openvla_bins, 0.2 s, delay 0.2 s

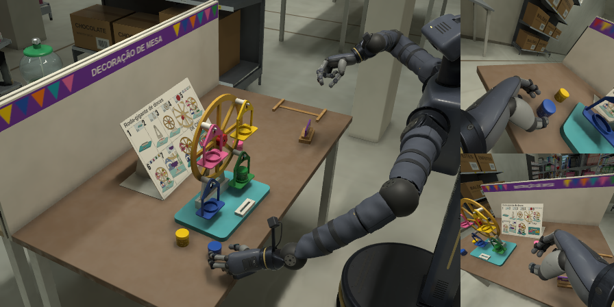R 348 -256 1757, -40 91 -8, -87 -35 35, 20, tips 15 29 124, 24 64 126, 6 64 125, -10 40 66, -21 39 59. L -22 284 1406, -52 -3 86, 82 -31 48, 53, tips 15 -13 125, 24 -81 125, 6 -81 125, -10 -40 66, -22 -39 60. Base. Camera 1049, 0 -84 -54

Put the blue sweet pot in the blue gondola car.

128 128 128 128 128 128 52 128 128 128 128 128 128 128 128 128 128 128 128 128 128 128 123 128 137 128 128 128 142 128 128 128 128 128 128 128 128 128 128 128 128 128 128 128 128 128 128
